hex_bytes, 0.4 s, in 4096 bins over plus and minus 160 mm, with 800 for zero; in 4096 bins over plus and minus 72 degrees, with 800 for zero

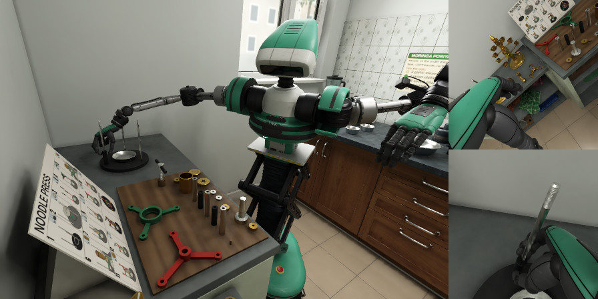R -539 454 965, 11 91 -39, -96 0 -27, 26, tips 14 26 124, 25 67 125, 6 68 125, -10 42 58, -22 40 53. L 447 218 519, 0 100 -1, 90 1 43, 96, tips 15 12 123, 21 -106 124, 4 -106 125, -13 -107 122, -28 -104 102. Base. Camera 539, 2 39 92, 100 -5 0

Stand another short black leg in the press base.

85C8086D9800800800AB880A7ED8007FD81880080D80B8008027F18467F6803809800800800800800800000800800800800800800800800800800800800800800800800800800
